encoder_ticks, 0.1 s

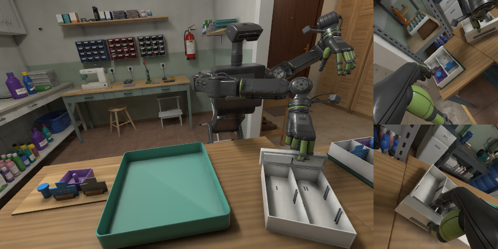R joints 97 -6 -93 58 -119 87 -98, 602 64 103, -1 -4 -100, 95 -30 0, 22, tips 16 30 123, 24 67 125, 6 67 124, -11 43 56, -22 41 51. L joints 29 112 18 123 113 -86 37, 305 337 311, 0 0 -100, -100 0 0, 96, tips 15 12 123, 21 -106 124, 4 -106 125, -13 -107 122, -28 -104 102. Torso joints 317. Base. Camera 1082 -291 465, -91 -2 -42, 1 100 -8
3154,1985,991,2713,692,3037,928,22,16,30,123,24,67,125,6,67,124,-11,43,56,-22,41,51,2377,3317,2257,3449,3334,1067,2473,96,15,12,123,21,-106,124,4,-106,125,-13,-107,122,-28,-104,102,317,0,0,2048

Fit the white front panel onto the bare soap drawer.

3150,1985,989,2709,690,3032,926,7,18,60,111,21,51,120,5,52,118,-11,43,55,-21,41,52,2378,3317,2257,3449,3334,1067,2473,96,15,12,123,21,-106,124,4,-106,125,-13,-107,122,-28,-104,102,317,0,0,2048
